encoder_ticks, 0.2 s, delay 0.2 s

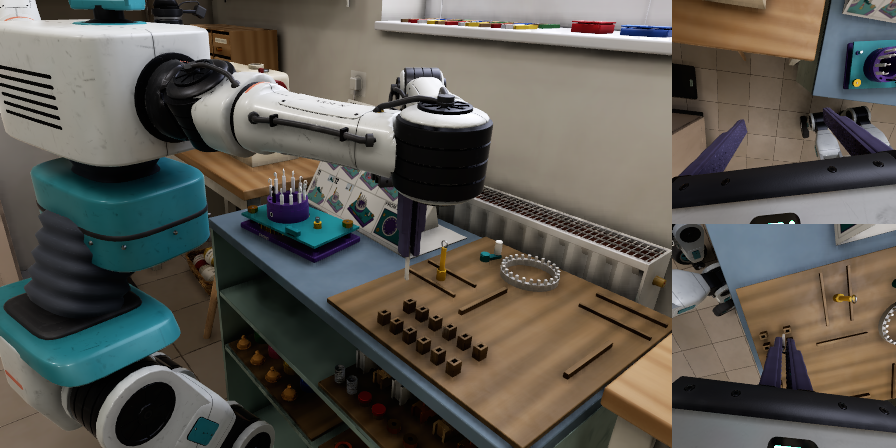R joints 118 92 -117 128 -90 92 -16, 314 -393 857, 0 -1 -100, 79 -62 1, 7. L joints -22 128 32 108 124 -83 34, 399 324 1007, 0 0 -100, 0 -100 0, 128. Torso joints 287. Base. Camera -358 -750 1236, 73 55 -41, 61 -79 1
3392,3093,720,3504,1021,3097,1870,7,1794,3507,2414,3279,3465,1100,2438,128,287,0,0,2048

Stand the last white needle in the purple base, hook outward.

3410,2858,708,3530,1107,3012,1609,0,1794,3506,2414,3279,3465,1100,2437,128,287,0,0,2048
